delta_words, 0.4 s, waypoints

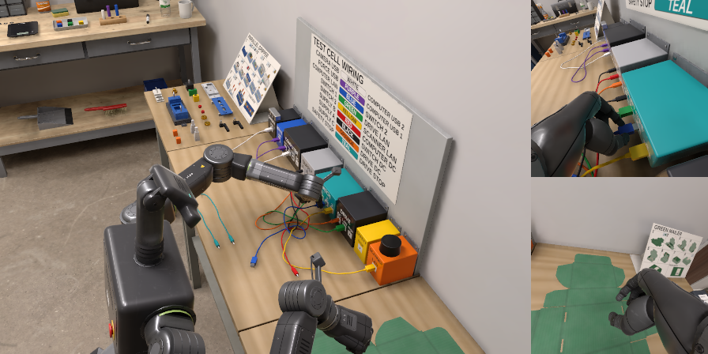R 183 942 687, 5 97 26, 98 0 -17, 11, tips 15 28 124, 15 66 126, 7 43 74, -10 40 66, -21 40 59. L 182 1132 1383, 39 91 17, 42 -1 -91, 4, tips 15 -32 124, 16 -57 126, 7 -45 63, -10 -43 56, -22 -42 51. Base. Camera 1183, 0 59 81, 100 0 0

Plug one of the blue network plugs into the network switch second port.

R right 0 tipaway 0 open 1t499500500i500500500m500500500r500500500l500500499 L right 1 tipaway 0 close 4t506470487i506530485m500500500r500500500l500500500 B500500500
